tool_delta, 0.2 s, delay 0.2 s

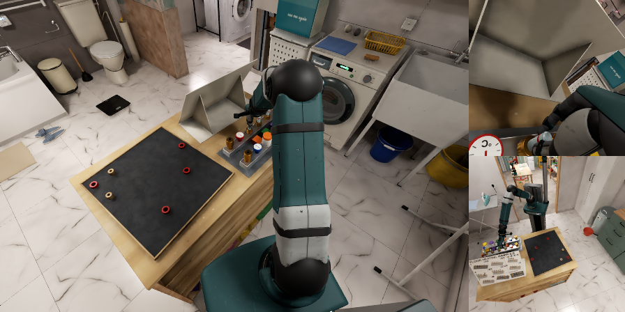R 69 673 717, 0 100 0, -7 0 100, 2, tips 13 35 125, 18 58 125, 7 45 69. Base. Head -18 52. Camera 778, 0 79 62, 100 0 0

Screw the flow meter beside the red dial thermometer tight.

R499500500500500500506t504496500i497506500m500500499 B500500500
